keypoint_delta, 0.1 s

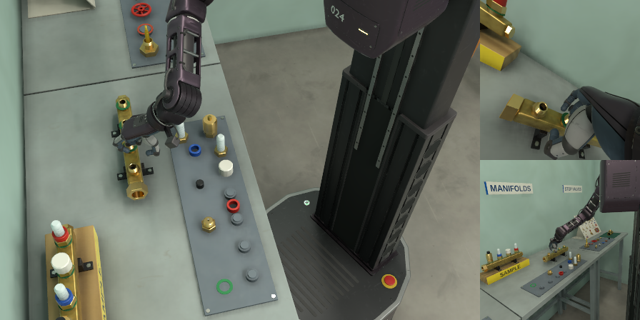R -224 1046 793, -7 100 -3, -99 -7 9, 23, tips 15 15 90, 14 63 92, 5 38 53, -8 36 47, -18 35 43. Base. Camera 1123, 0 80 60, 100 0 0

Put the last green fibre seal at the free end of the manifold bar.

R549501468468501481462484464t499500500i499501500m500500505r500499503l500500503
